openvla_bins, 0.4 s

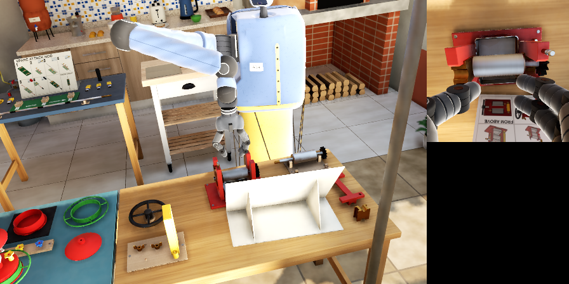R 79 40 1497, 11 85 52, 99 -12 0, 45, tips 0 -34 176, 15 34 178, -15 33 178. Base. Camera 1039, -11 -85 -52

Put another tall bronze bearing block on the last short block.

198 112 114 133 165 150 77 128 128 128 128 128 128 128 128 128 128 128 128
